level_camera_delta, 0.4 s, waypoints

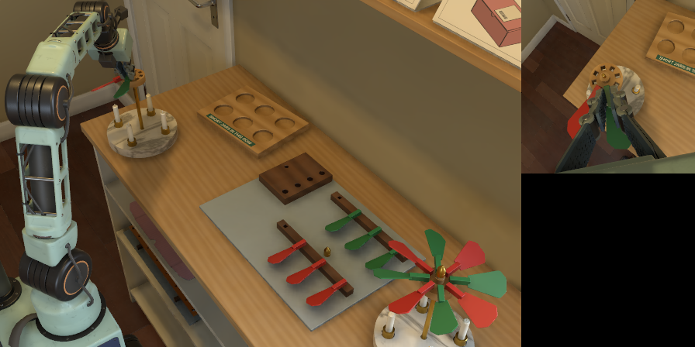R -362 913 1424, 5 85 53, 99 1 -11, 9. Base. Camera 2019, -1 67 75, 100 2 0

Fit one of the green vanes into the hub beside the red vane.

R500510500500500500491 B500500500
